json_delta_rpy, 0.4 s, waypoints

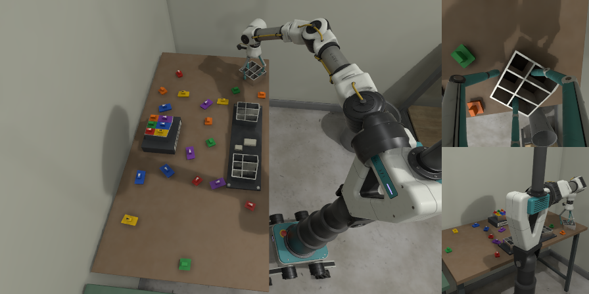R 197 -890 899, 0 0 -100, -79 -61 0, 82, tips 0 -48 199, 41 23 199, -41 24 199. Base. Camera 503 196 1946, -6 -50 -86, -99 12 0

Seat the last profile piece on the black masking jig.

{"arm": {"position": {"x": 0.7, "y": -0.2, "z": -1.3}, "grip": 0.31, "thumb": {"thumb_x": 0.0, "thumb_y": 15.7, "thumb_z": 0.0}, "index": {"index_x": -13.0, "index_y": -7.4, "index_z": 0.0}, "middle": {"middle_x": 12.5, "middle_y": -7.8, "middle_z": 0.0}}, "base": {"forward": 0.1, "left": 0.0, "turn_left": 0.0}}
